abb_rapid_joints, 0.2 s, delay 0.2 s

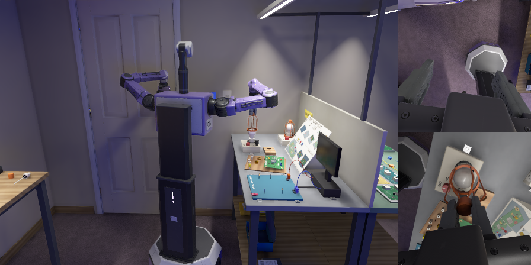R joints 121 75 69 106 59 120 121, 464 -376 273, 0 0 -100, 76 -65 1, 23. L joints 152 60 37 103 -28 -109 64, 471 350 324, 0 0 -100, 0 -100 0, 94. Torso joints 835. Base. Camera -1538 -665 731, 90 32 -29, 33 -94 -1
T_ROB_R: MoveAbsJ [121.5,74.9,69.2,106.2,59.4,119.7,120.6], vmax, fine, tool0;
T_ROB_R: g_MoveTo 23.0;
T_ROB_L: MoveAbsJ [152.1,60.3,37.5,102.6,-28.2,-109.3,64.1], vmax, fine, tool0;
T_ROB_L: g_MoveTo 94.0;
Set_torso [834.9];
Set_base [0.0,0.0,0.0];

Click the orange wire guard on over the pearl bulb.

T_ROB_R: MoveAbsJ [114.8,76.5,67.2,108.6,61.0,108.5,126.9], vmax, fine, tool0;
T_ROB_R: g_MoveTo 0.3;
Set_base [-0.1,0.0,0.0];
